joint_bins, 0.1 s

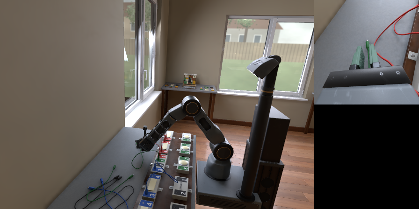R joints -8 32 111 -86 57 -44, 561 -85 51, 41 -78 -47, -89 -47 1, 17. Torso joints 403. Base. Camera 259 1029 677, 17 -94 -29, -98 -19 4

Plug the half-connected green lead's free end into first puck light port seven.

131 133 125 124 126 131 45 128 128 128 128
